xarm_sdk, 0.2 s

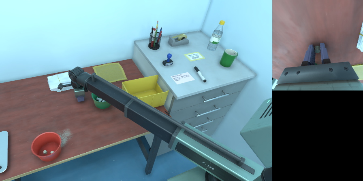R 776 439 768, 0 0 -100, 99 -12 0, 19. Base. Camera -54 516 1638, 63 -34 -70, -40 -91 8
arm.set_servo_cartesian([775.6, 439.5, 767.8, 179.9, -0.1, 83.3])
arm.set_gripper_position(172)
base.move(0.0, 0.0, 0.0)

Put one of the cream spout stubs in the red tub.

arm.set_gripper_position(85)
base.move(-0.2, 0.0, 0.0)
